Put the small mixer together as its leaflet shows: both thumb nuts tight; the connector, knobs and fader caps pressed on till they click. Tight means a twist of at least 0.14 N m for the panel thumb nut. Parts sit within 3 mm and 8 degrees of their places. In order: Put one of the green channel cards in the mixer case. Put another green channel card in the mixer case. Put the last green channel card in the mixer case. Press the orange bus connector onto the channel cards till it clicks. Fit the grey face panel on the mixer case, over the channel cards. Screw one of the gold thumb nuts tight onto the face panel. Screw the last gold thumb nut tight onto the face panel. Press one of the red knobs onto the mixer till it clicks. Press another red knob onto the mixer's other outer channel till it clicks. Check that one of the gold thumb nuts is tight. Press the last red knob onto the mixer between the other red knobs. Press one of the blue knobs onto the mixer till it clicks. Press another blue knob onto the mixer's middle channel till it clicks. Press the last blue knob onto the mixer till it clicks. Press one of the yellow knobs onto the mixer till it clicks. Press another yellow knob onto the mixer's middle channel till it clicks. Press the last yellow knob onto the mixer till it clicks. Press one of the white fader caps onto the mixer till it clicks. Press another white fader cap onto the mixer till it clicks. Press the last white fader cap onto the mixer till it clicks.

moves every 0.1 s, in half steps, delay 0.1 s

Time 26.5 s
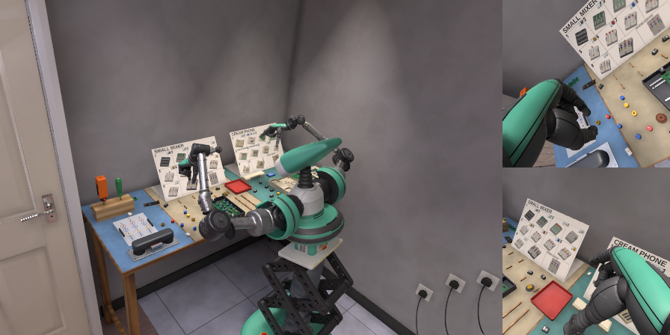C526 R538684710455583468419477555072t515488623i515606624m506544574r490540567l478539560e648695689 L446692591500600500561500421008t515470624i515437625m507456574r490460566l479461560e481688502

R464436526450514559500e510508493
R471426536443518563500e510506493
R480420546434522564500e510506493
R494420561426524567500e510508493
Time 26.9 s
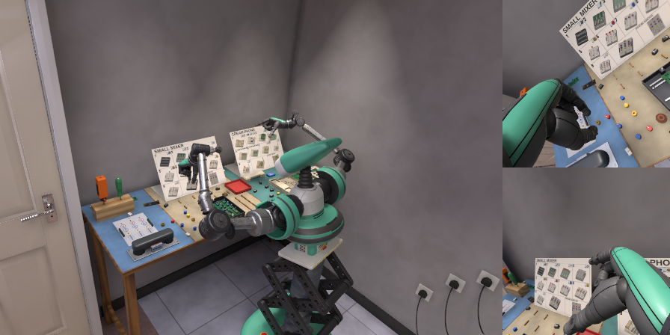C526 R530669716424543451437471572072t515488623i515606624m506544574r490540567l478539560e649696689 L446692591500600500561500421008t515470624i515437625m507456574r490460566l479461560e481688502

R508424578418528568500e510508493
R526436602413532568500e509508496
R543454622409534569500e508508497
R561480639404538569500
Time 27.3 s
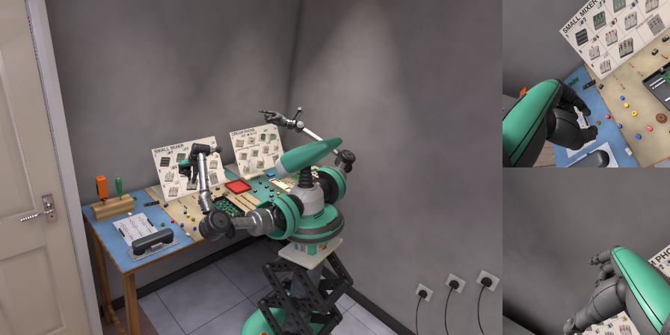C526 R532652734410477462462495592072t515488623i515606624m506544574r490540567l478539560e651697688 L446692591500600500561500421008t515470624i515437625m507456574r490460566l479461560e481688502

R576498644398540571500
R579506630398536574500
R565506596399526572500
R541500557405514571500
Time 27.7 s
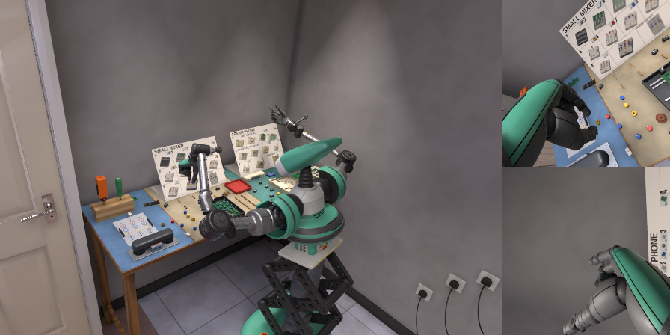C526 R547650763432429518475545586072t515488623i515606624m506544574r490540567l478539560e652698687 L447692591500600500561500421008t515470624i515437625m507456574r490460566l479461560e481688502

R523494528410504568500e484474505 Le501500502
R511500514411500565500e483468504
R511512514410502563500e482470505
R515532516407506563500e482474505
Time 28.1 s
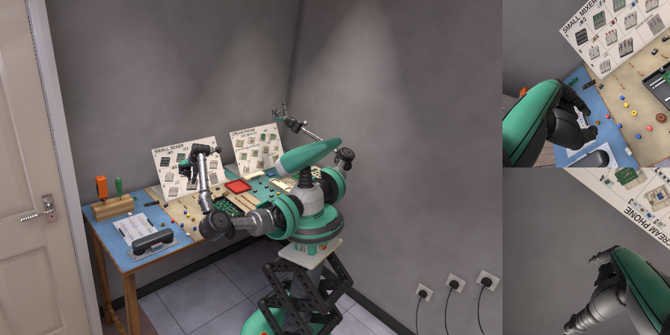C526 R554651771467433566450572548072t515488623i515606624m506544574r490540567l478539560e649694688 L446692591500600500561500421008t515470624i515437625m507456574r490460566l479461560e481688502

R520546516404510562500e482476505 Le497506502
R518554510403514560500e481474503
R513558499404516558500e481476503
R508554483406516554500e482476502
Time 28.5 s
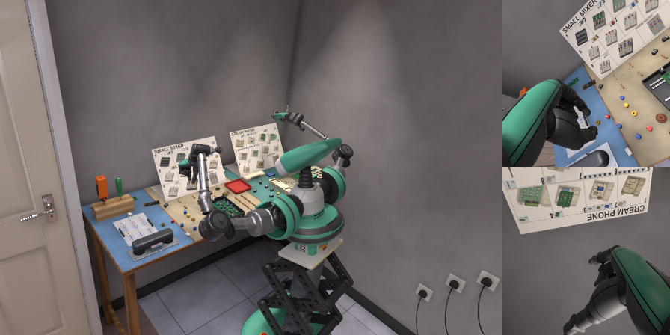C526 R558663774495481598422562508072t515488623i515606624m506544574r490540567l478539560e646689689 L447692591500600500561500421008t515470624i515437625m507456574r490460566l479461560e481689503

R504548469410516549500
R502546463412518545500
R503540460413522542500
R509538466415528538500
